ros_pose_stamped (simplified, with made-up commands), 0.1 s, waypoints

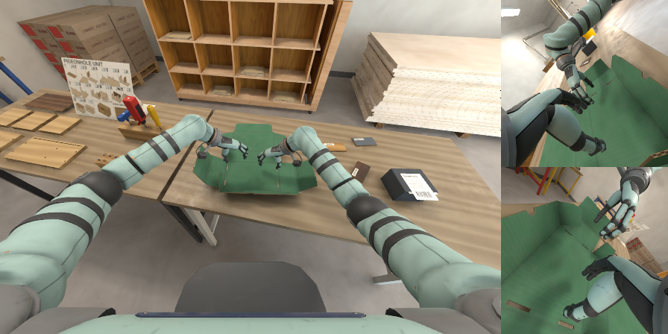R 545 -80 51, 1 3 -100, 29 96 3, 60, tips 13 4 105, 18 77 105, 3 77 105. L 531 59 112, 3 -11 -99, -23 97 -11, 59, tips 13 -3 104, 18 -75 105, 3 -76 105. Base. Head 0 49. Camera 94 0 608, 62 0 -78, 0 -100 0
right_pose: {position: {x: 0.5455, y: -0.0805, z: 0.0515}, orientation: {x: 0.148, y: 0.989, z: 0.014, w: 0.005}}
right_gripper: {position: 0.0597}
right_thumb: {thumb_x: 0.0129, thumb_y: 0.0044, thumb_z: 0.1046}
right_index: {index_x: 0.0177, index_y: 0.0765, index_z: 0.1054}
right_middle: {middle_x: 0.0035, middle_y: 0.0768, middle_z: 0.1052}
left_pose: {position: {x: 0.5312, y: 0.0594, z: 0.1119}, orientation: {x: -0.117, y: 0.992, z: -0.055, w: 0.008}}
left_gripper: {position: 0.0595}
left_thumb: {thumb_x: 0.0127, thumb_y: -0.0034, thumb_z: 0.1045}
left_index: {index_x: 0.0176, index_y: -0.0752, index_z: 0.1051}
left_middle: {middle_x: 0.0035, middle_y: -0.0756, middle_z: 0.1051}
base: {forward: 0.0000, left: 0.0000, turn_left: 0.000}
head: {pan: 0.001, tilt: 0.854}

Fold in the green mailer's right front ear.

right_pose: {position: {x: 0.5459, y: -0.1134, z: 0.0819}, orientation: {x: 0.197, y: 0.979, z: 0.045, w: 0.011}}
right_gripper: {position: 0.0590}
right_thumb: {thumb_x: 0.0129, thumb_y: 0.0033, thumb_z: 0.1047}
right_index: {index_x: 0.0176, index_y: 0.0743, index_z: 0.1053}
right_middle: {middle_x: 0.0034, middle_y: 0.0760, middle_z: 0.1051}
left_pose: {position: {x: 0.5321, y: 0.0239, z: 0.0633}, orientation: {x: -0.120, y: 0.991, z: -0.053, w: 0.009}}
left_gripper: {position: 0.0598}
left_thumb: {thumb_x: 0.0127, thumb_y: -0.0026, thumb_z: 0.1045}
left_index: {index_x: 0.0176, index_y: -0.0755, index_z: 0.1051}
left_middle: {middle_x: 0.0035, middle_y: -0.0758, middle_z: 0.1051}
base: {forward: 0.0002, left: 0.0003, turn_left: 0.000}
head: {pan: 0.012, tilt: 0.855}
